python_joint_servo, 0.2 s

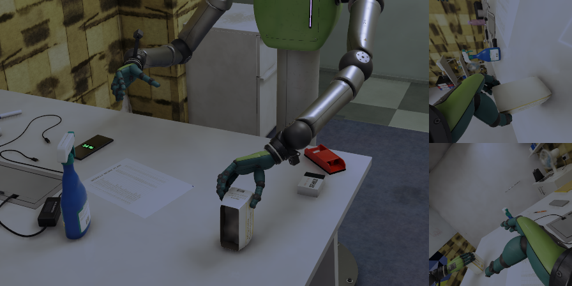R joints -7 37 15 108 87 -29 31, 549 -344 277, 53 83 -19, 85 -51 15, 96, tips 15 -12 123, 21 106 124, 4 106 125, -13 107 122, -28 104 102. L joints 63 7 -63 30 110 -31 -127, 813 48 122, 79 -5 -61, 5 100 -1, 63, tips 15 -7 124, 21 -85 125, 4 -85 125, -12 -85 122, -27 -82 109. Camera 2075 488 984, -82 -33 -46, -35 94 -4
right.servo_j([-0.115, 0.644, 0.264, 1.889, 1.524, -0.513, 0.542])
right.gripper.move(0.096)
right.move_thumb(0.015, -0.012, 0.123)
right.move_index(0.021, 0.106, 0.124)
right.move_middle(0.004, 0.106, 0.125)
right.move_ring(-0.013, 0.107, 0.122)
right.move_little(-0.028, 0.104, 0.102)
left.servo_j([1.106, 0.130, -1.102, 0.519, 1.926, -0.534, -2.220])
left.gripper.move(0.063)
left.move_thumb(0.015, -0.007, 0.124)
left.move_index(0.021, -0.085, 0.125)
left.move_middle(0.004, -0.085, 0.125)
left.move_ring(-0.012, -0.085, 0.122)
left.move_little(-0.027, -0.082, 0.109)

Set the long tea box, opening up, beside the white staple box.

left.servo_j([1.117, 0.160, -1.130, 0.578, 1.898, -0.527, -2.149])
left.gripper.move(0.048)
left.move_thumb(0.015, -0.013, 0.124)
left.move_index(0.021, -0.081, 0.125)
left.move_middle(0.004, -0.083, 0.125)
left.move_ring(-0.012, -0.084, 0.122)
